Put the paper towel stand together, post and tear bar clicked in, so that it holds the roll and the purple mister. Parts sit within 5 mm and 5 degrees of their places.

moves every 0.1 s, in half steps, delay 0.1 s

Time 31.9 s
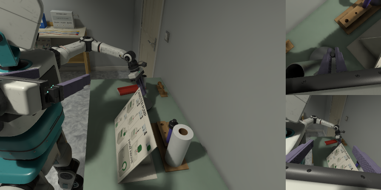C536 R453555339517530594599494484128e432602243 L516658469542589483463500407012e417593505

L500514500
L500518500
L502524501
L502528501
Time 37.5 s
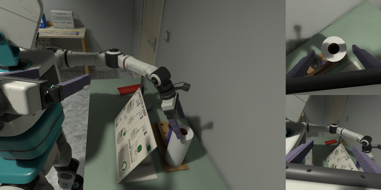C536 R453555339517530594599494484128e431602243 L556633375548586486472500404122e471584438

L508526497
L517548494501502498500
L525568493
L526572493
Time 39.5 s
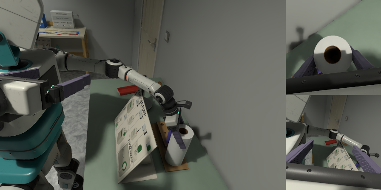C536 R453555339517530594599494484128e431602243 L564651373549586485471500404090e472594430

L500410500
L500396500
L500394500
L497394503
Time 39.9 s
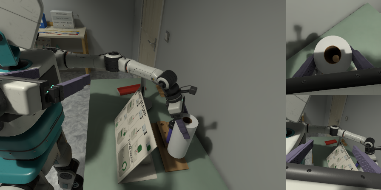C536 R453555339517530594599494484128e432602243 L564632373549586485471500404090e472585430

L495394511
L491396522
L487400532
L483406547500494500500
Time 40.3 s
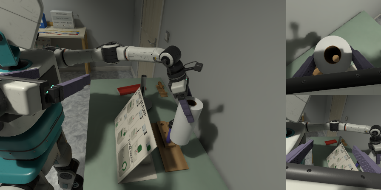C536 R453555339517530594599494484128e432602243 L562609376549586485471500404090e470573428

L479412556500488500500
L475420567500484500500
L472430575500480500500
L468440584500478500500
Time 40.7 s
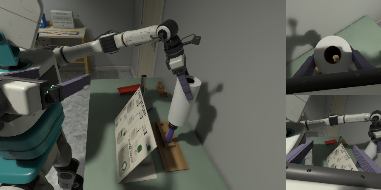C536 R453555339517530594599494484128e432602243 L557591390551586490481500402090e467564435

L466448590500480500500
L464456593500482500500
L462462595500480500500
L461470596501480503500
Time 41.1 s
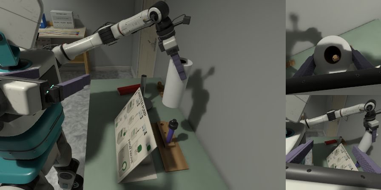C536 R453555339517530594599494484128e432602243 L550580409552585498496500400090e463559449

L462476599501480503500
L461484601500480500500
L461488601500480500500
L459496600500482500500
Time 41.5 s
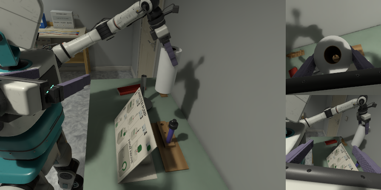C536 R453555339517530594599494484128e432602243 L541575431552585506511500401090e457558464

L459502600500482500500
L460510603499480502500
L461516601501480503500
L460522598502480501500
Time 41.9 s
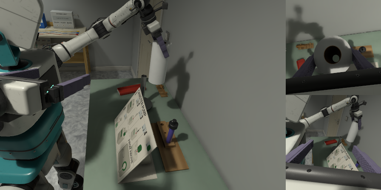C536 R453555339517530594599494484128e432602243 L532576453550585513525500403090e449561478

L460526598500482500500
L460528598499482502500
L461528596499482502500
L465526585500484500500
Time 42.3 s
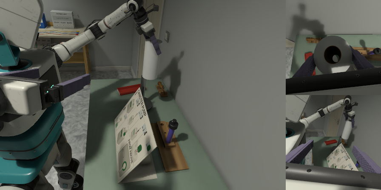C536 R453555339517530594599494484128e432602243 L524582474548586520538500408090e439567490

L470522574500486500500
L479514552502488501500
L487508532
L493504512
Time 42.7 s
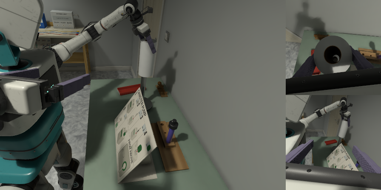C536 R453555339517530594599494484128e432602243 L518586488546585524547500412090e431571496

L496502505499498502500
L500500500
L501500498500500500500
hold
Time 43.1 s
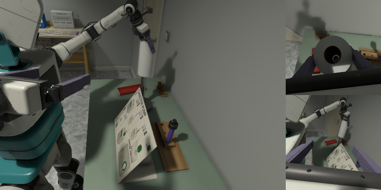C536 R453555339517530594599494484128e431602243 L518587490545586525548500412090e430572497

L500498500
L500500500
L498510499
L496522498
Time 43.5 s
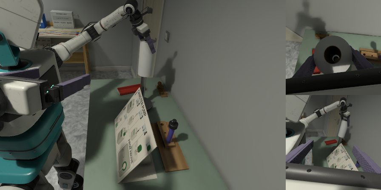C536 R453555339517530594599494484128e431602243 L518587490545586525547500412090e430572497

L498530499
L500536500
L500552500
L500570500
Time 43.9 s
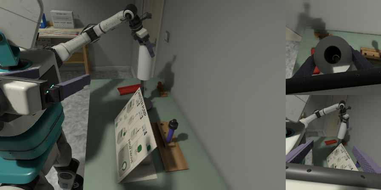C536 R453555339517530594599494484128e431602243 L517594489546586525547500412090e428575499

L497586501e472526517
L499592502e472524515
L500594500497500501500e478526513
L501596498e481524510
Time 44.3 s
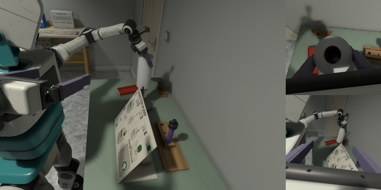C536 R453555339517530594599494484128e432602243 L517613490546586525548500412090e423580502

L498596499
L498594499
L498594499
L500590500
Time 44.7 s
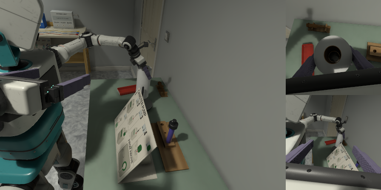C536 R453555339517530594599494484128e432602243 L517634489545586524548500412090e419586504

L500572500
L500552500
L498534499
L498520499
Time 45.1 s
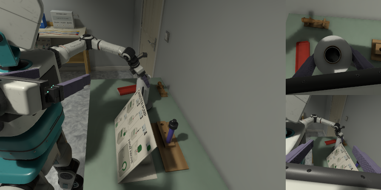C536 R453555339517530594599494484128e432602243 L517649490545586524548500412090e418589504

hold
L500502500
hold
hold
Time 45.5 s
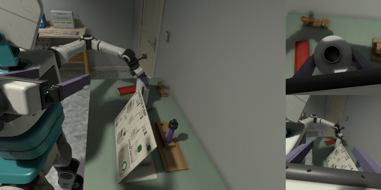C536 R453555339517530594599494484128e432602243 L517650489545586524548500412090e418590504

L500502500500500500522
hold
hold
hold
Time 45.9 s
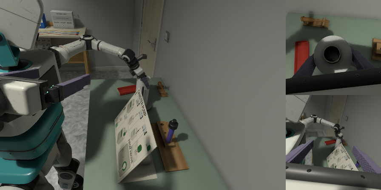C536 R453555339517530594599494484128e432602243 L517650489545586524548500412090e418590504

hold
hold
hold
hold
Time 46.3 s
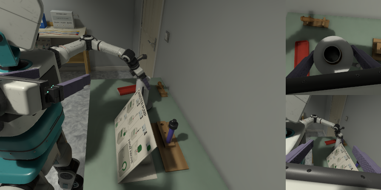C536 R453555339517530594599494484128e432602243 L517651489545586524548500412112e418590504

L502492501
L502476501
L501452498
L500424494
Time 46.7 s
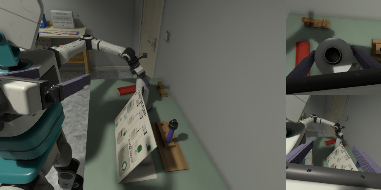C536 R453555339517530594599494484128e432602243 L517647490545586524548500412112e418590504

L506408485
L513406468e533472488
L518422449502504501468e542470482
L527444429502512501500
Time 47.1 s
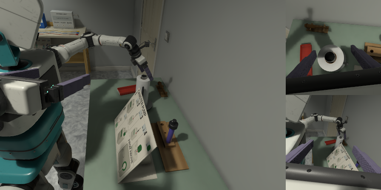C536 R453555339517530594599494484128e432602243 L519628485546586524547500412112e422585503

L532472416500518500500
L538494405500524500500
L538512401500524500500
L538520401500522500500
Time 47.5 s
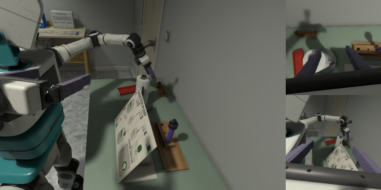C536 R453555339517530594599494484128e431602243 L526623466548586517533500406080e433582497

L538524401498520499500
L538524401498520499500e551498460
L535526402500520500500e550498456
L536524400501520498500e550500451
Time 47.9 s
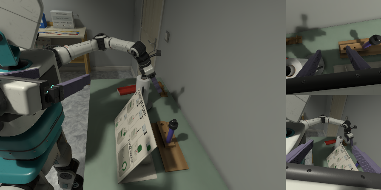C536 R453555339517530594599494484128e431602243 L535628444550586510519500402080e445582489

L536526400501518498500
L537522403498518499500
L537524403498520499500
L535524402500520500500
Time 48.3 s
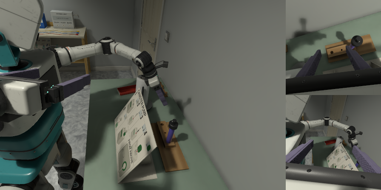C536 R453555339517530594599494484128e432602243 L542634423551586503505500400080e456583477

L533522408501518498500
L529520417499516497500
L524516436498512499500
L517510459500508500500
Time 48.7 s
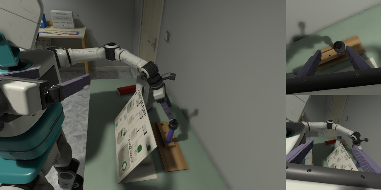C536 R453555339517530594599494484128e432602243 L549639403551586496492500400080e464585463

L507504477500506500500
L502502490
L501500498
hold
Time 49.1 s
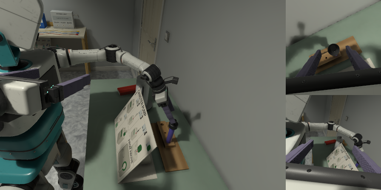C536 R453555339517530594599494484128e432602243 L551639399551586495489500401080e466586458

hold
hold
hold
L499504502
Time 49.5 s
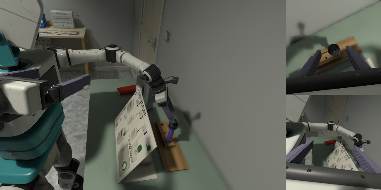C536 R453555339517530594599494484128e432602243 L551639399551586495489500401080e466586458

hold
hold
hold
L504510500
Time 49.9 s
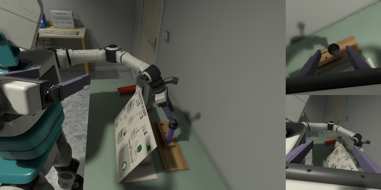C536 R453555339517530594599494484128e432602243 L551640399551586494489500401080e466586459

L512524498
L520546498
L527560498499500497500
L527562498
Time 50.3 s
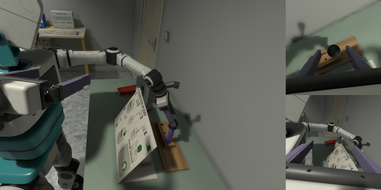C536 R453555339517530594599494484128e432602243 L554647399551586495489500401080e467589457

L525552497
L518536499
L510524497
L504510500
